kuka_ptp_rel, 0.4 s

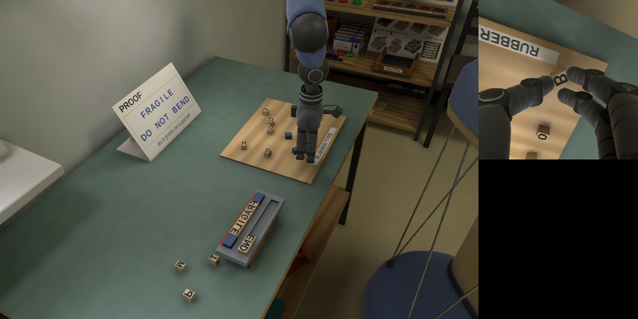R joints 101 49 -121 136 -67 -11 102, 502 -236 54, 1 4 -100, 34 94 4, 9, tips 0 -17 175, 15 20 178, -15 10 175. Torso joints 665. Camera 782 595 797, -7 -75 -66, -99 14 -4

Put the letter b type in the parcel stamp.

PTP_REL {A1 2.83, A2 -0.55, A3 1.24, A4 -0.19, A5 -0.50, A6 4.98, A7 -18.65}
GRIP(0.0)
